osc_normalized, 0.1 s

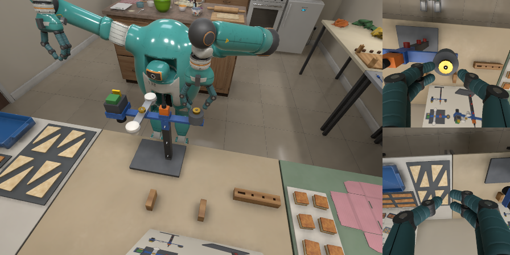R 339 -343 428, 21 0 -98, -1 100 0, 12, tips 0 -15 145, 12 14 146, -12 14 147. L 451 237 380, 0 1 -100, -2 100 1, 37, tips 0 28 146, 12 -26 146, -12 -27 147. Base. Camera 959 293 805, -68 -10 -73, -18 98 4

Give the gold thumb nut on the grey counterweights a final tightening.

[0.000, 0.000, 0.000, 0.000, 0.000, 0.000, 0.80, 0.000, 0.000, 0.000, 0.000, 0.000, 0.000, 0.000, 0.000, 0.000, 0.000, 0.000, 0.000, 0.000, 0.000, 0.000, 0.41, 0.000, 0.000, 0.000, 0.000, 0.000, 0.000, 0.000, 0.000, 0.000, 0.000, 0.000, 0.000]
